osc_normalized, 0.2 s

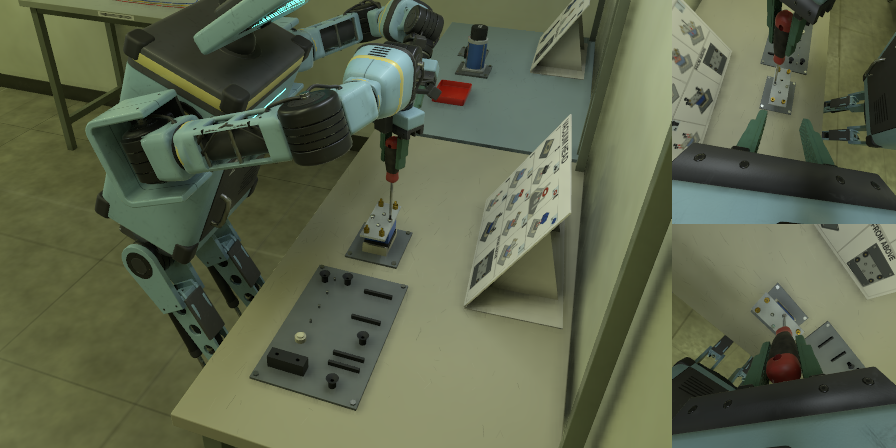R 415 38 232, 0 1 -100, 87 -50 -1, 33. L 387 205 263, 0 -66 -75, -100 0 0, 46. Base. Camera 694 -1068 856, -28 77 -57, 94 35 1

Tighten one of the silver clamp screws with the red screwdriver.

[0.000, 0.009, 0.000, -0.006, 0.017, -0.724, 0.99, 0.000, 0.000, 0.000, 0.000, 0.000, 0.000, 0.16, 0.000, 0.000, 0.000]
